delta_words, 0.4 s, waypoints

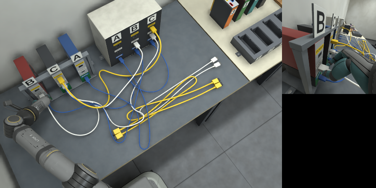R -411 1024 403, -31 80 51, 85 -1 52, 5, tips 12 27 104, 13 52 105, 6 37 52. Base. Camera 1127, 0 92 38, 100 0 0

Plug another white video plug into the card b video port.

R left 3 down 5 away 4 ccw 1 close 5t507532483i508466480 B500500500
